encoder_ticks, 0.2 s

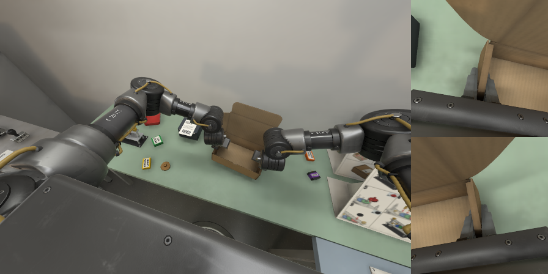R joints 86 14 -118 109 -72 -45 17, 537 -144 58, 54 -8 -84, -16 -99 -1, 9. L joints 81 14 -107 99 -63 -43 -20, 571 79 63, 52 -7 -85, -16 -99 -2, 9. Torso joints 734. Base. Camera 126 23 664, 60 19 -78, 30 -95 0
3025,2202,701,3283,1232,1534,2238,9,2967,2213,833,3179,1330,1562,1822,9,734,0,0,2048

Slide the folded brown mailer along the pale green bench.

3024,2193,693,3291,1211,1517,2267,0,2970,2218,838,3188,1325,1575,1826,0,734,29,0,2059
